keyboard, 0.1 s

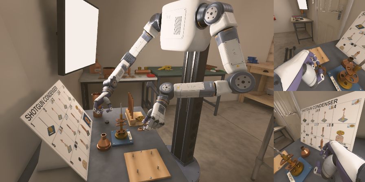R -162 374 728, 42 64 -64, -84 0 -55, 11, tips 17 29 106, 18 65 107, 6 44 74, -10 40 66, -21 39 59. L 38 378 602, -61 79 -6, -9 0 100, 2, tips 18 -34 106, 19 -57 108, 6 -45 63, -10 -42 56, -22 -42 51. Base. Camera 464, 1 31 95, 100 -3 0

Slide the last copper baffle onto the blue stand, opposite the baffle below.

L> a10 r20 w4 q1 x2
